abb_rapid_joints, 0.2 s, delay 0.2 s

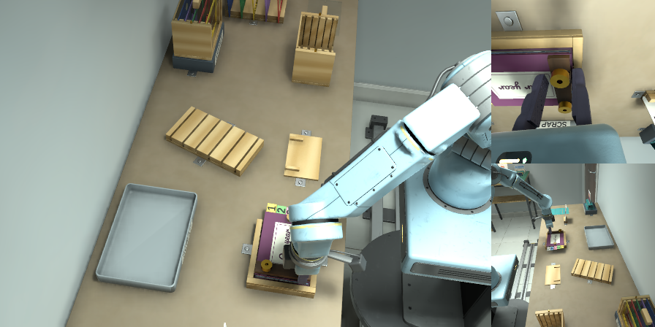R joints -61 34 -23 107 6 49 4, 411 340 865, 0 0 -100, -18 98 0, 32. Torso joints 444. Camera 474 866 1859, 7 -62 -78, -99 -14 3
MoveAbsJ [-60.9,34.0,-23.0,107.3,5.6,49.4,4.2], vmax, fine, tool0;
g_MoveTo 31.6;
Set_torso [444.0];

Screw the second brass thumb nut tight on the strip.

MoveAbsJ [-50.6,31.0,-8.3,110.1,-5.4,45.8,-38.1], vmax, fine, tool0;
